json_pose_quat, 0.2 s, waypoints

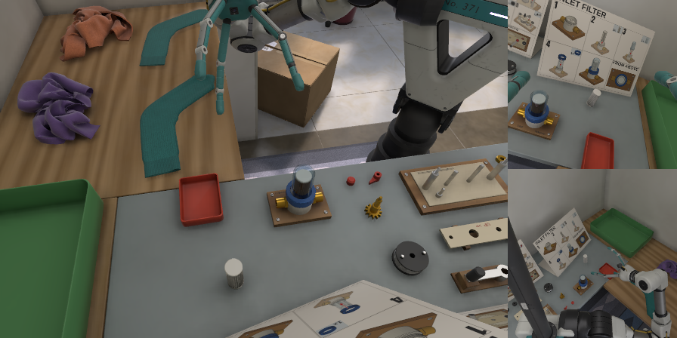R 416 -250 247, 64 59 -50, 64 -77 -8, 175, tips 0 -96 200, 83 48 200, -83 48 200. Camera 741 29 593, -48 -37 -80, -61 80 -1
{"arm": {"position": [0.416, -0.250, 0.247], "rotation": [0.204, -0.822, -0.274, -0.456], "gripper": 0.175, "thumb": [0.000, -0.096, 0.200], "index": [0.083, 0.048, 0.200], "middle": [-0.083, 0.048, 0.200]}}

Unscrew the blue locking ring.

{"arm": {"position": [0.418, -0.218, 0.254], "rotation": [0.272, -0.833, -0.237, -0.420]}}
